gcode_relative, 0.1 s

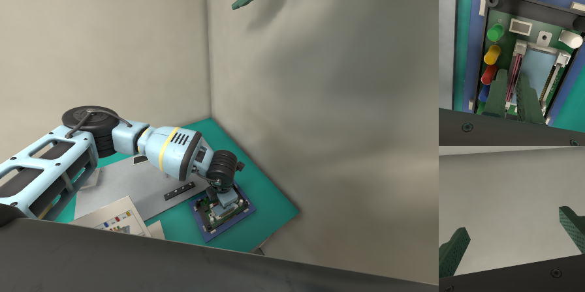R 632 53 1461, 76 56 -33, -17 -33 -93, 110. L 357 39 904, 5 3 -100, -79 -62 -5, 13. Base. Camera 128 11 1417, 69 9 -71, 14 -99 0

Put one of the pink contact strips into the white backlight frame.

T2 G91 G1 X-0.4 Y0.1 Z8.7
